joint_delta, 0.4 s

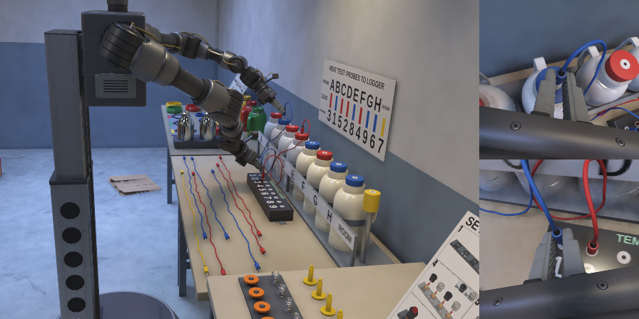R joints 62 -14 -118 57 -15 -45 117, 586 165 843, 69 31 -65, 41 -91 0, 11. L joints 79 51 -97 74 -24 2 85, 733 377 1031, 67 -35 -66, -47 -88 1, 10. Torso joints 858. Base. Camera 118 -1598 1460, 20 93 -31, 98 -20 5

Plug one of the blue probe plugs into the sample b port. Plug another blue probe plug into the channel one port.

R482493495466520517481489 L487493500484511505493490 B500500500
